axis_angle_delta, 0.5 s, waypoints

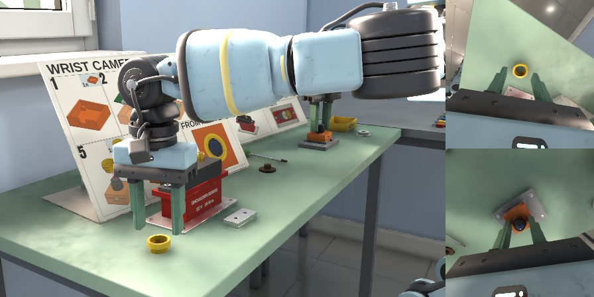R 490 28 55, 0 1 -100, -8 -100 -1, 36. L 289 715 45, -1 0 -100, 87 49 -1, 50. Base. Camera -238 1078 330, 70 -66 -26, -68 -73 0

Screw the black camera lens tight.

right position: 0.0 -0.1 0.0; rotation: 0.00 -0.01 1.00 63.8
left position: 0.0 0.0 0.0
